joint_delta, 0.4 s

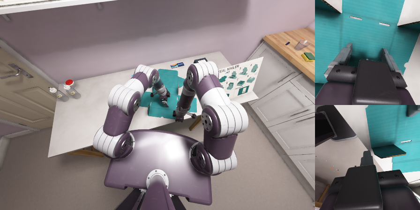R joints -19 34 42 106 1 -3 -72, 323 -97 48, 0 0 -100, 100 1 0, 0. L joints -15 57 34 64 50 28 -119, 486 -8 20, 0 -37 -93, -100 -1 0, 88. Torso joints 807. Base. Camera 7 9 844, 46 7 -89, 14 -99 0

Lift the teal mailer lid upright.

R509519443515535524456500 L500521496483500500500500 B500500500
